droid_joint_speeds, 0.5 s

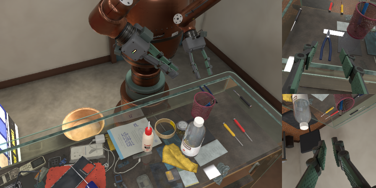R joints 140 9 130 85 -82 -104 -108, 641 -238 327, 39 67 -63, -86 50 0, 17. L joints 127 34 -111 139 -130 81 137, 478 69 82, 79 -2 -61, -7 -100 -6, 56. Torso joints 362. Camera 1122 -583 814, -62 31 -72, 42 91 3

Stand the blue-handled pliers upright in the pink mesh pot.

[0.00, 0.00, 0.00, 0.00, 0.00, 0.00, 0.00, 0.88, -0.07, -0.05, -0.01, -0.03, -0.04, 0.06, 0.11, 0.59, 0.000]
